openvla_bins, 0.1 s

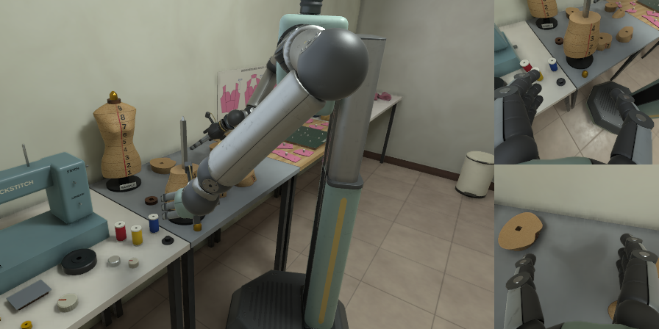R -222 -114 1597, -73 39 56, 38 -44 81, 126, tips 0 -76 144, 23 74 147, 0 74 146, -23 74 147. L -154 110 893, -26 19 95, 96 -8 28, 111, tips 0 65 145, 23 -63 147, 0 -64 146, -23 -64 147. Base. Camera 674, 5 -91 -41

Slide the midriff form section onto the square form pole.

128 128 129 128 128 128 255 128 128 128 128 128 128 128 128 128 128 128 128 129 127 129 127 128 128 225 128 128 128 128 128 128 128 128 128 128 128 128 120 112 122
